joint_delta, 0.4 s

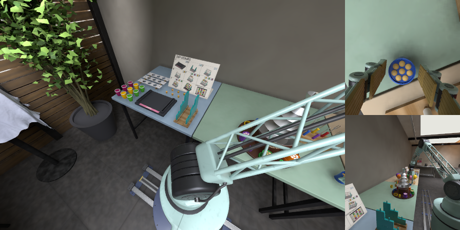R joints 146 43 96 0 41 65, -645 -458 816, 1 0 -100, -53 -85 0, 68. Torso joints 14. Base. Camera 21 141 1443, 35 -59 -73, -86 -51 0

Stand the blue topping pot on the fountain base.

R500504503500491500500
